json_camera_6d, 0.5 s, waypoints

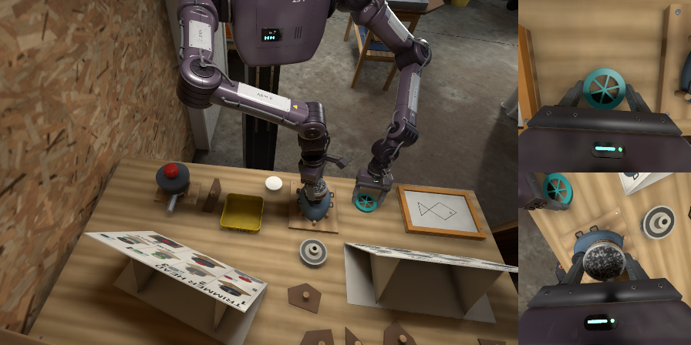R 183 49 943, 18 68 71, -44 70 -57, 71. L 389 105 1058, -9 83 55, -98 -18 11, 77. Base. Camera 902, 3 -62 -78
{"right": {"position": [0.183, 0.049, 0.943], "rotation": [0.881, 0.206, -0.426, -0.437, 0.699, -0.566], "gripper": 0.071}, "left": {"position": [0.389, 0.105, 1.058], "rotation": [-0.187, 0.528, -0.828, -0.978, -0.176, 0.110], "gripper": 0.077}, "base": [0.000, 0.000, 0.000]}

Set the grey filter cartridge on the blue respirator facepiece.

{"right": {"position": [0.188, 0.057, 0.949], "rotation": [0.880, 0.204, -0.428, -0.437, 0.699, -0.566], "gripper": 0.058}, "left": {"position": [0.388, 0.106, 1.059], "rotation": [-0.185, 0.528, -0.829, -0.978, -0.178, 0.106], "gripper": 0.063}, "base": [0.000, 0.000, 0.000]}
